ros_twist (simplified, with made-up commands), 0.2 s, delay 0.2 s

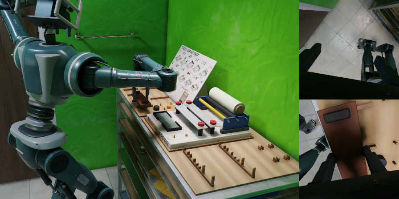R 420 -167 59, 0 0 -100, 87 -49 0, 57. L 357 412 327, 0 0 -100, 0 -100 0, 110. Base. Camera -660 -1153 640, 70 60 -37, 66 -75 3

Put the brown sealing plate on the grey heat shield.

right_twist: {linear: {x: -0.076, y: -0.208, z: 0.024}, angular: {x: 0.00, y: 0.00, z: 0.00}}
right_gripper: {position: 0.046}
left_twist: {linear: {x: 0.000, y: 0.000, z: 0.000}, angular: {x: 0.00, y: 0.00, z: 0.00}}
left_gripper: {position: 0.110}
cmd_vel: {linear: {x: 0.000, y: 0.000}, angular: {z: 0.00}}
